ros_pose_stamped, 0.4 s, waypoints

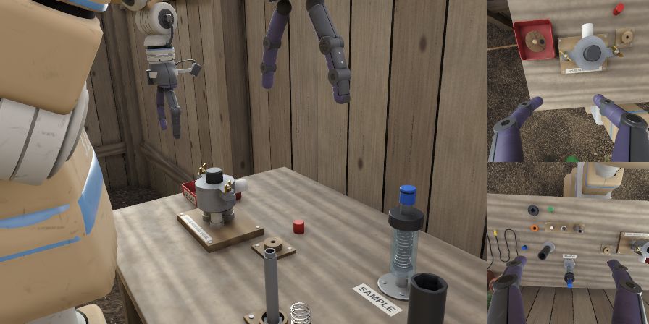R 343 -176 1216, 0 0 -100, 0 100 0, 126, tips 0 -74 146, 0 74 147. L 333 310 1067, 0 0 -100, -5 -100 0, 80, tips 0 49 146, 0 -48 147. Base. Camera 37 -594 1296, 44 83 -33, 87 -49 -6
right_pose: {position: {x: 0.3435, y: -0.1765, z: 1.2157}, orientation: {x: 0.000, y: -1.000, z: 0.001, w: 0.001}}
right_gripper: {position: 0.1261}
right_thumb: {thumb_x: 0.0000, thumb_y: -0.0744, thumb_z: 0.1461}
right_index: {index_x: 0.0000, index_y: 0.0737, index_z: 0.1467}
left_pose: {position: {x: 0.3330, y: 0.3103, z: 1.0671}, orientation: {x: 1.000, y: -0.023, z: -0.001, w: 0.002}}
left_gripper: {position: 0.0802}
left_thumb: {thumb_x: 0.0000, thumb_y: 0.0487, thumb_z: 0.1460}
left_index: {index_x: 0.0000, index_y: -0.0481, index_z: 0.1466}
base: {forward: 0.0000, left: 0.0000, turn_left: 0.000}

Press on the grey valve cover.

finished: true
